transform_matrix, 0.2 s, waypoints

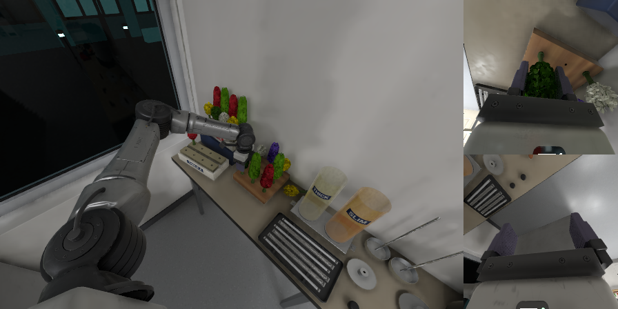R 550 -204 401, 0 0 -100, 0 -100 0, 94. L 454 524 112, 0 0 -100, 82 57 0, 42. Base. Head 66 45. Camera 193 74 697, 29 64 -71, 91 -41 0
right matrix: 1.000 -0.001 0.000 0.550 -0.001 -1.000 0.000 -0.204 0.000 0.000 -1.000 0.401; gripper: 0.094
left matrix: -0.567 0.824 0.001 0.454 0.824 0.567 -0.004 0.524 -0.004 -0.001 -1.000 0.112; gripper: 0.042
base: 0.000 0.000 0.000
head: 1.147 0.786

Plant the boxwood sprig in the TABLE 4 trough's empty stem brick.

right matrix: 1.000 -0.001 0.000 0.550 -0.001 -1.000 0.001 -0.204 0.000 -0.001 -1.000 0.401
left matrix: -0.567 0.823 -0.004 0.454 0.823 0.567 -0.001 0.524 0.002 -0.003 -1.000 0.136; gripper: 0.034
base: 0.000 0.001 0.000
